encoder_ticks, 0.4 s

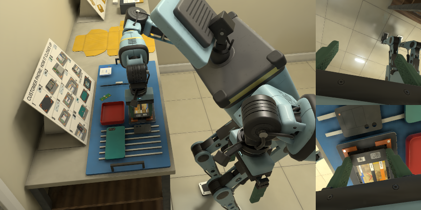R joints 146 27 -106 115 -74 77 3, 438 -80 862, 0 0 -100, 98 -18 0, 66. L joints 70 125 -5 122 134 -101 24, 279 425 1067, 0 0 -100, 0 -100 0, 110. Torso joints 289. Base. Camera 557 736 1662, -17 -72 -68, -96 27 -4
3712,2354,842,3352,1204,2922,2088,66,2842,3472,1996,3438,3567,897,2319,110,289,0,0,2048

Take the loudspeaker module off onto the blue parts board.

3726,2357,857,3346,1225,2940,2081,52,2842,3472,1995,3438,3567,897,2319,110,289,0,0,2048
